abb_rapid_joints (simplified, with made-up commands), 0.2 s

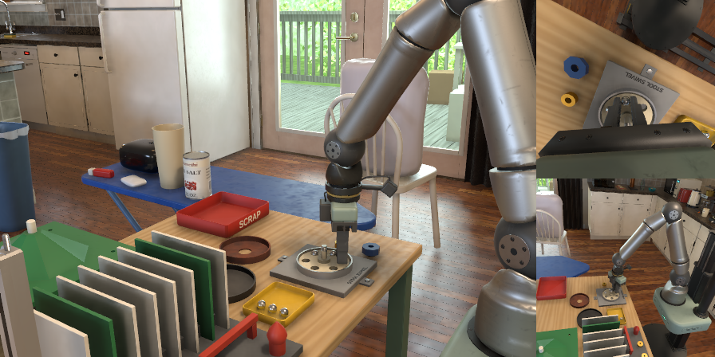R joints 24 15 11 132 -6 33 -39, 395 -87 38, 0 0 -100, -50 87 0, 17. Torso joints 365. Base. Camera -58 817 533, 54 -78 -32, -83 -56 -2
MoveAbsJ [24.2,15.5,11.4,131.7,-5.5,32.9,-38.5], v10, fine, tool0;
g_MoveTo 16.7;
Set_torso [364.8];
Set_base [0.0,0.0,0.0];

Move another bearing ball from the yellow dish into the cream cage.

g_MoveTo 29.7;
